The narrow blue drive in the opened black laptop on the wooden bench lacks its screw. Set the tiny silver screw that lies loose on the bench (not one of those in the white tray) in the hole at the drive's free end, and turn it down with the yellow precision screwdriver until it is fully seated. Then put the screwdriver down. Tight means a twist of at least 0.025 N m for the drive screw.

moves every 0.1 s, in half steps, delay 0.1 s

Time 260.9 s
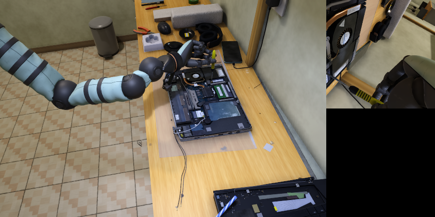C547 R535621421598518507493503600004t515536624i521555625m505555625r488543556l472540551e414623388

R503500492502460502500
R505500493502462500500
R505498495502468500500
R503496496502480502500
R500498500
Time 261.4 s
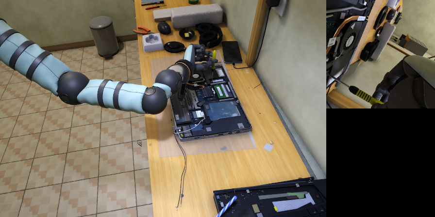C547 R535620421592518536463502593004t515536624i521555625m505555625r488543556l472540551e429607378

hold
hold
hold
R500500498
R500504498
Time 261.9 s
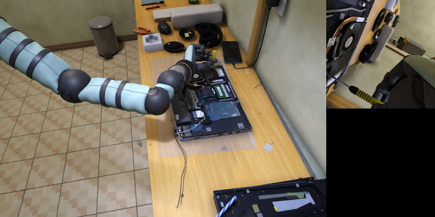C547 R535621421591518536463502593004t515536624i521555625m505555625r488543556l472540551e430606378

R500506500
R500504500
hold
hold
R498506500
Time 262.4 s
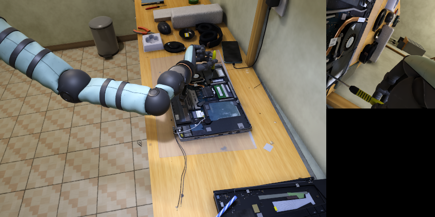C547 R535621421591518536463502593004t515536624i521555625m505555625r488543556l472540551e430606377

R496508499500502500500
R496510501500514500500
R497510504500526502500
R495508509500534502500
R495508507500538502500
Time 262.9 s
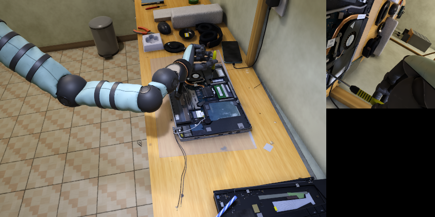C547 R535621421596518521479502598004t515536624i521555625m505555625r488543556l472540551e421617383

R495508507500538500500
R495508507500540500500
R497508508500540500500
R497508508500540500500
R497508508500540502500
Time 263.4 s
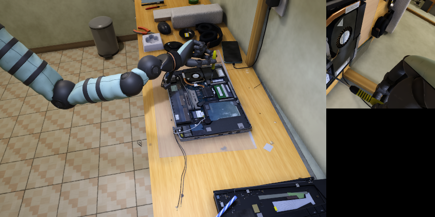C547 R535621421597517485515502599004t515536624i521555625m505555625r488543556l472540551e406629395

R497508508500540502500
R499508506500540500500
R499508506500540500500
R499508506500540502500
R501508508500540502500
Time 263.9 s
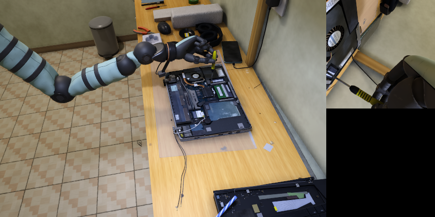C547 R535621421586518451549501587004t515536624i521555625m505555625r488543556l472540551e401632408

R501508506500540502500
R501508506500542502500
R501508506498542502500
R501508506498540502500
R501510504500540502500
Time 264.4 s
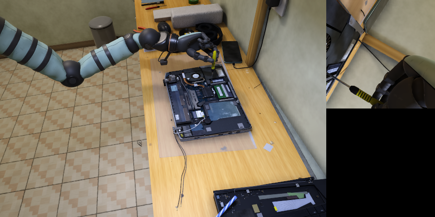C547 R536621422562518424577502563004t514536624i521555625m505555625r488543556l472540551e409624423

R501508504500542502500
R501508504500538502500
R500508502500534502500
R500508500500530502500
R498508502500518502500
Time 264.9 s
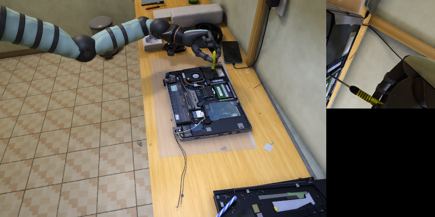C547 R536621422534518408594502535004t514536624i521555625m505555625r488543556l472540551e422606438

hold
hold
Rt507533484i498481491
R498506500
R498502498
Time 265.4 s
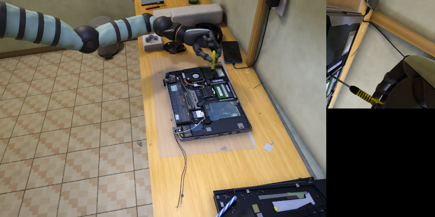C547 R536621422532518407595502533004t515536624i521555625m505555625r488543556l472540551e424604439

R500496498
R500496498502490500500
R498496498500478500500
R493502495500470500500
R494500497500464498500
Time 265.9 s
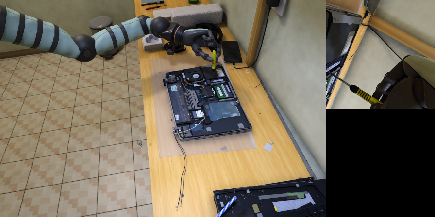C547 R536621422544519412589503546004t516536624i521555625m505554625r488543556l472540551e417614433

R495498495500462498500
R493500495500462500500
R495500495500460500500
R497500495500460500500
R497502493500462498500
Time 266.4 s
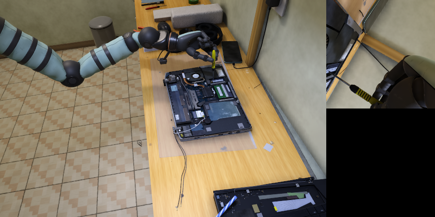C547 R535620422573519434567502574004t516536624i521555625m505554625r488543556l472540551e405628417

R497500493500462498500
R497500493500460500500
R499502494500460500500t504533484
R499502494500460500500
R499502494502460500500
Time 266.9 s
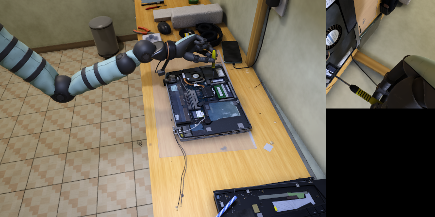C547 R535620422592517464536503593004t516536624i521555625m505554625r488543556l472540551e402632403

R501502492502460500500
R501502492502460502500
R503500492502460502500
R503500492502460500500
R503500492502460500500
